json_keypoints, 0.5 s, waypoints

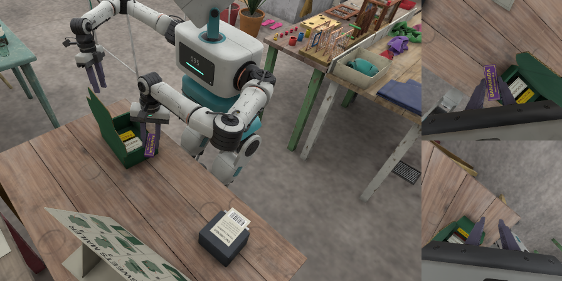R 398 -341 942, 1 17 -98, -85 -52 -10, 40. L 407 65 926, 9 0 -100, 75 -66 7, 34. Base. Camera 774 745 1722, -50 -50 -71, -75 66 6
{"right": {"points": [397.4, -361.9, 1059.7, 423.5, -325.3, 944.5, 372.9, -356.6, 938.6]}, "left": {"points": [396.0, 65.7, 1045.1, 426.9, 47.5, 927.4, 386.2, 82.9, 923.7]}, "base": [0.0, 0.0, 0.000]}

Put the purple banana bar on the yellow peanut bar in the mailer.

{"right": {"points": [397.3, -361.9, 1060.2, 423.4, -325.2, 945.1, 372.9, -356.5, 939.1]}, "left": {"points": [398.6, -57.3, 1040.6, 426.0, -83.3, 923.7, 411.5, -33.3, 920.8]}, "base": [-0.1, -0.1, 0.000]}
